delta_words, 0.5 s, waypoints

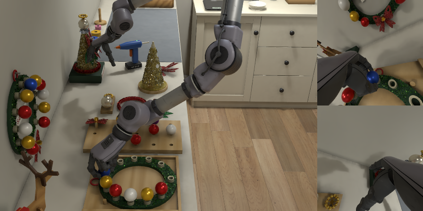R -239 771 1679, 0 100 0, -92 0 39, 96, tips 15 -12 123, 26 105 124, 5 106 125, -16 106 122, -40 102 103. L -165 876 1071, 0 100 0, 89 0 45, 33, tips 16 -22 124, 23 -71 125, 5 -69 125, -12 -43 56, -28 -40 50. Base. Camera 935, 1 51 86, 100 -1 0

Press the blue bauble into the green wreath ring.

R away 1 L right 1 up 1 away 1 tipaway 0 close 15t501476493i499512497m500512496r500500500l500500500 B500500500
